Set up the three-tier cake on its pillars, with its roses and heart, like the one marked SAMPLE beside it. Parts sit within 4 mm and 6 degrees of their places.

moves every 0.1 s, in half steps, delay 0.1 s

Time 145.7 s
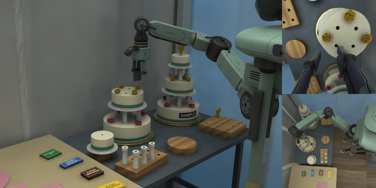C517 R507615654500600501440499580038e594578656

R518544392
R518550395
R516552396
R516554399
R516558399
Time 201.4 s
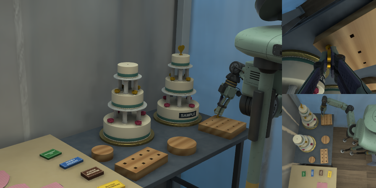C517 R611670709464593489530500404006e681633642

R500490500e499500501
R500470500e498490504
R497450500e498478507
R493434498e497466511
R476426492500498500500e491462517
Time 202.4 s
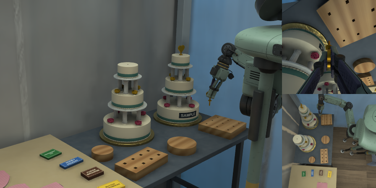C517 R593642703465593488534501406006e674619650

R414434470499494501500
R418436472500494500500e456436526
R416434470500492500500e452428525
R419434471499494501500e451446523
R416430470500494503500
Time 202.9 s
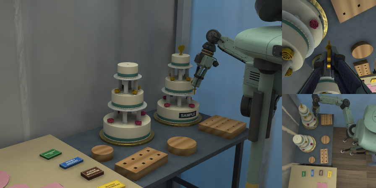C517 R571624694466593485539500408006e661603657

R419434473500494500500
R418430472500494500500
R416430470500494500500
R419432471501494501500
R418432472500494503500
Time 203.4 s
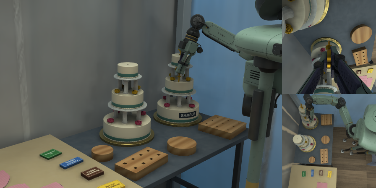C517 R550607687467593484544500410006e643590662

R416434470499494501500
R415434472500494500500
R415438472500494500500
R414440470501494501500e407464490
R411444467501494501500e405468484
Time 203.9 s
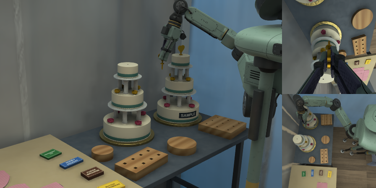C517 R528589678468593481550500413006e619578661

R411448467501494501500e396474481
R407452466500492500500e388474472
R401458465500492500500e386474460
R401472465501494501500
R408490467501494501500
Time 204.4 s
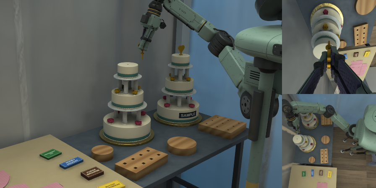C517 R503578669470593479555499417006e590571651

R425506476
R448518485501496501500
R475520493
R493512498
hold
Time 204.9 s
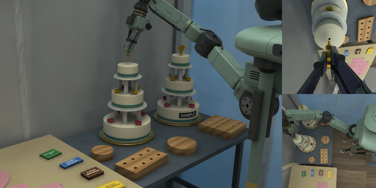C517 R491581665470593479558500418006e580572647

hold
hold
R497506497
R497512494
R499518496
R500522500
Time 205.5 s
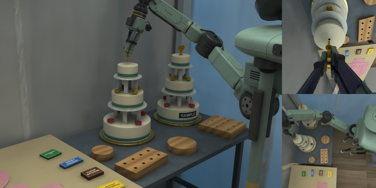C517 R491582664469593479558500418006e582573649

R500528500
R500530500
R500528500497500500500
R500524500
R500514500
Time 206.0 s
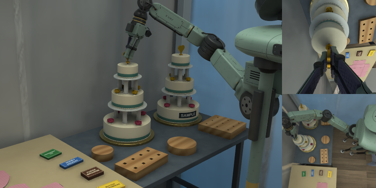C517 R491590664470593478558499418006e585577652

hold
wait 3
R500502500
R497504500
hold
hold
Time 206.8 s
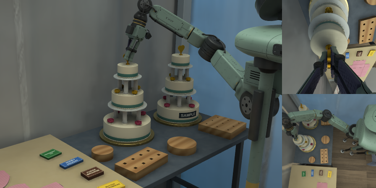C517 R491591664470593478558499418006e585578653

R500502500
hold
R500500500501500501538
hold
R500500500500500500500
hold
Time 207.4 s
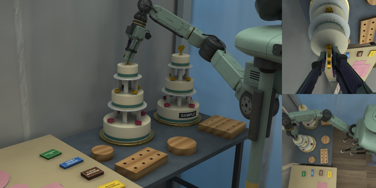C517 R491591664469593478558500418020e585578653

hold
hold
hold
hold
R503492503
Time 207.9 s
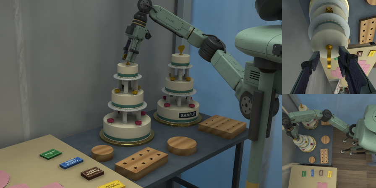C517 R491591664469593478558500418044e585578653

R508476506
R514458509
R521442514
R533442521
R544460530
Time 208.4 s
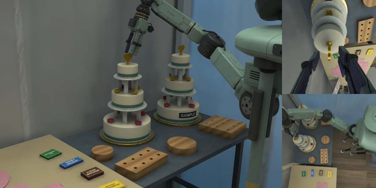C517 R496580668469593478558500418044e584572649

R559482544
R572496553
R579502555
R573504550
R559504541
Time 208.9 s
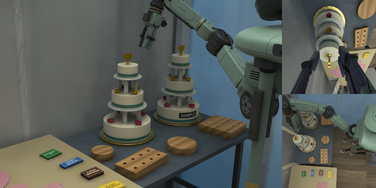C517 R514578681469592478558500418044e596572653

R541504530
R525502518
R510502508
hold
hold
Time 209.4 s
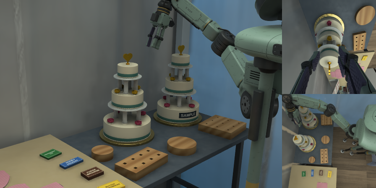C517 R519578685469593478558500418044e599572655

hold
hold
hold
hold
hold
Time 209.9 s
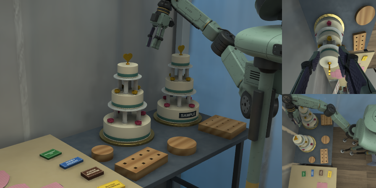C517 R519578685469593478558500418044e599572655

hold
hold
hold
hold
hold
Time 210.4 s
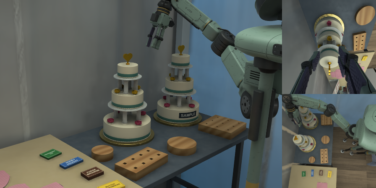C517 R519578685469593478558500418044e599572655

done
